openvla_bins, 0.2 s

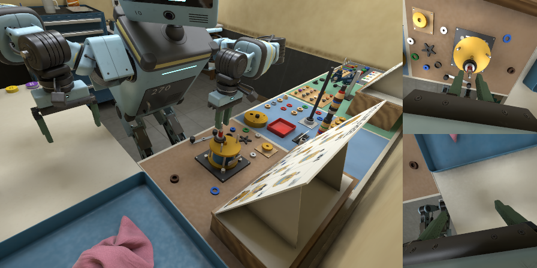R -342 -13 587, -6 79 61, -75 36 -55, 110. L 71 -37 742, -6 79 61, -75 37 -55, 28. Base. Camera 577, 6 -79 -61

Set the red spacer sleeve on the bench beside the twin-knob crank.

128 128 128 128 128 128 255 127 142 138 128 128 128 65 128 128 128
